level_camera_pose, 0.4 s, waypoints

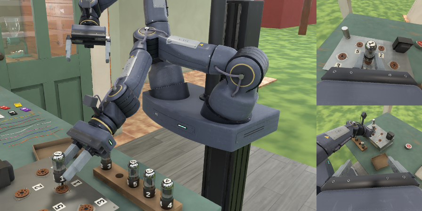R -221 178 928, 10 65 -76, -98 -6 -18, 110. L -206 363 562, -54 51 -67, -79 -1 62, 29. Camera 458, 1 34 94, 100 -2 0
R445544482510565424402494482110 L449591391446551433421499562029

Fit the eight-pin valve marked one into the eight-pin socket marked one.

L449593390446551433421499562000
